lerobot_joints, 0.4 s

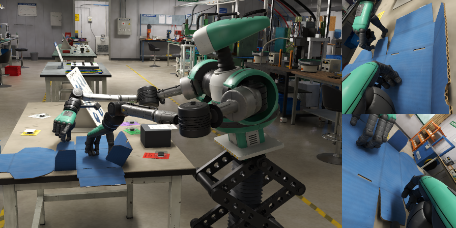R joints 79 30 -50 52 98 -68 -71, 698 -167 20, 19 17 -97, 26 94 22, 30, tips 16 15 107, 16 77 107, 6 44 74, -10 40 66, -21 39 60. L joints 95 36 -88 96 78 -50 7, 564 0 17, 1 0 -100, -57 82 -1, 63, tips 14 -6 124, 21 -82 125, 4 -84 125, -13 -86 122, -27 -88 109. Torso joints 156. Base. Camera 705 1524 494, -25 -95 -20, -97 25 3
{"right_j1.pos": 78.8, "right_j2.pos": 29.9, "right_j3.pos": -49.5, "right_j4.pos": 51.7, "right_j5.pos": 98.4, "right_j6.pos": -68.0, "right_j7.pos": -70.6, "right_grip.pos": 32, "right_thumb_x.pos": 15.7, "right_thumb_y.pos": 15.0, "right_thumb_z.pos": 107.3, "right_index_x.pos": 16.0, "right_index_y.pos": 77.1, "right_index_z.pos": 107.3, "right_middle_x.pos": 6.3, "right_middle_y.pos": 43.7, "right_middle_z.pos": 74.0, "right_ring_x.pos": -9.7, "right_ring_y.pos": 40.4, "right_ring_z.pos": 66.2, "right_little_x.pos": -21.2, "right_little_y.pos": 39.2, "right_little_z.pos": 59.9, "left_j1.pos": 95.3, "left_j2.pos": 35.5, "left_j3.pos": -87.9, "left_j4.pos": 96.0, "left_j5.pos": 78.2, "left_j6.pos": -50.4, "left_j7.pos": 6.7, "left_grip.pos": 65, "left_thumb_x.pos": 14.1, "left_thumb_y.pos": -5.6, "left_thumb_z.pos": 123.5, "left_index_x.pos": 20.5, "left_index_y.pos": -82.4, "left_index_z.pos": 124.9, "left_middle_x.pos": 3.5, "left_middle_y.pos": -83.9, "left_middle_z.pos": 124.8, "left_ring_x.pos": -12.5, "left_ring_y.pos": -86.1, "left_ring_z.pos": 121.7, "left_little_x.pos": -27.1, "left_little_y.pos": -88.3, "left_little_z.pos": 109.5, "t1.pos": 155.5, "forward.pos": 0.0, "left.pos": 0.0, "turn_left.pos": 0.0}

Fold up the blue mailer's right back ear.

{"right_j1.pos": 77.2, "right_j2.pos": 29.5, "right_j3.pos": -44.9, "right_j4.pos": 52.4, "right_j5.pos": 103.1, "right_j6.pos": -67.4, "right_j7.pos": -72.4, "right_grip.pos": 27, "right_thumb_x.pos": 16.7, "right_thumb_y.pos": 18.6, "right_thumb_z.pos": 105.2, "right_index_x.pos": 16.1, "right_index_y.pos": 77.0, "right_index_z.pos": 107.4, "right_middle_x.pos": 6.3, "right_middle_y.pos": 44.1, "right_middle_z.pos": 74.3, "right_ring_x.pos": -9.8, "right_ring_y.pos": 40.4, "right_ring_z.pos": 66.4, "right_little_x.pos": -21.0, "right_little_y.pos": 39.1, "right_little_z.pos": 60.2, "left_j1.pos": 93.7, "left_j2.pos": 35.3, "left_j3.pos": -89.0, "left_j4.pos": 95.0, "left_j5.pos": 77.6, "left_j6.pos": -49.1, "left_j7.pos": 6.0, "left_grip.pos": 63, "left_thumb_x.pos": 15.2, "left_thumb_y.pos": -9.3, "left_thumb_z.pos": 123.9, "left_index_x.pos": 20.7, "left_index_y.pos": -84.9, "left_index_z.pos": 125.3, "left_middle_x.pos": 3.7, "left_middle_y.pos": -84.9, "left_middle_z.pos": 125.6, "left_ring_x.pos": -12.6, "left_ring_y.pos": -86.2, "left_ring_z.pos": 121.7, "left_little_x.pos": -27.1, "left_little_y.pos": -89.0, "left_little_z.pos": 109.2, "t1.pos": 154.3, "forward.pos": 0.0, "left.pos": 0.1, "turn_left.pos": 0.0}
